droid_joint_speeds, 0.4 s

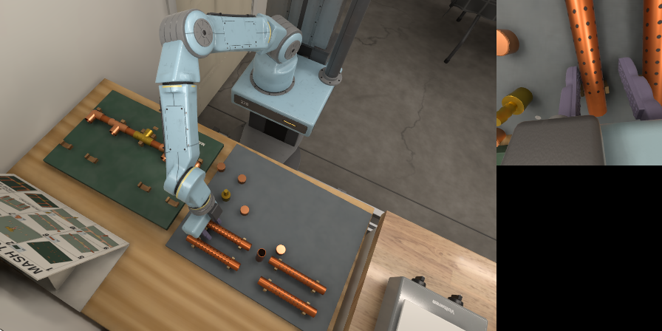R joints 22 56 39 89 -23 47 -90, 640 98 32, 2 42 -91, 100 -4 0, 40. Torso joints 536. Base. Camera 873 254 883, -45 -17 -88, -46 89 7

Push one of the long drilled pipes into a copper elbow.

[0.00, 0.00, 0.00, -0.01, 0.00, 0.00, 0.00, 1.00, 0.000, 0.000, 0.000, 0.000]
